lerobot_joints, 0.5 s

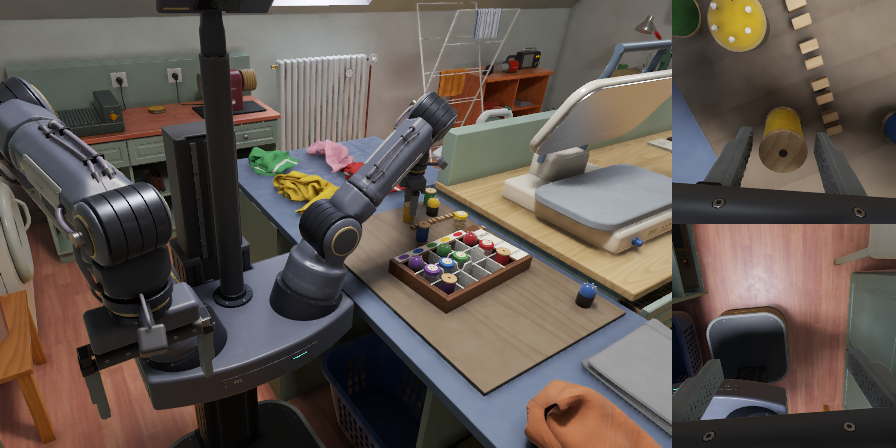R joints 6 1 17 97 -20 86 13, 370 -246 1136, 0 0 -100, 0 -100 0, 110. L joints 90 30 -43 82 37 62 -76, -151 639 910, 0 0 -100, 90 -44 0, 54. Torso joints 514. Base. Camera 813 -304 1598, -71 49 -50, 55 84 4
{"right_j1.pos": 5.7, "right_j2.pos": 1.1, "right_j3.pos": 16.5, "right_j4.pos": 97.4, "right_j5.pos": -20.0, "right_j6.pos": 85.7, "right_j7.pos": 13.2, "right_grip.pos": 100, "left_j1.pos": 90.2, "left_j2.pos": 30.3, "left_j3.pos": -42.9, "left_j4.pos": 82.1, "left_j5.pos": 36.6, "left_j6.pos": 62.1, "left_j7.pos": -76.5, "left_grip.pos": 49, "t1.pos": 514.4, "forward.pos": 0.0, "left.pos": 0.0, "turn_left.pos": 0.0}

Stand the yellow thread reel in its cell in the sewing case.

{"right_j1.pos": 5.7, "right_j2.pos": 1.1, "right_j3.pos": 16.5, "right_j4.pos": 97.4, "right_j5.pos": -20.0, "right_j6.pos": 85.7, "right_j7.pos": 13.2, "right_grip.pos": 100, "left_j1.pos": 90.2, "left_j2.pos": 30.3, "left_j3.pos": -42.9, "left_j4.pos": 82.1, "left_j5.pos": 36.6, "left_j6.pos": 62.1, "left_j7.pos": -76.5, "left_grip.pos": 28, "t1.pos": 514.4, "forward.pos": 0.1, "left.pos": -0.1, "turn_left.pos": 0.0}
